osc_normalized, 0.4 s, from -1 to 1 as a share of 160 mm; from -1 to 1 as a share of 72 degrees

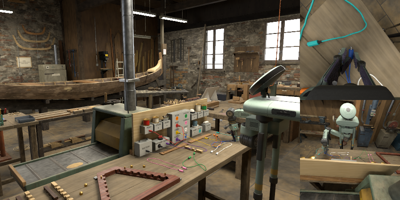R 485 -333 26, -15 -17 -97, -75 66 0, 19. Base. Camera -392 1554 698, 71 -68 -16, -70 -72 -2

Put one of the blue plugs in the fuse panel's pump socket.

[0.007, 0.007, 0.003, 0.000, 0.000, 0.000, 0.72, 0.000, 0.000, 0.000]
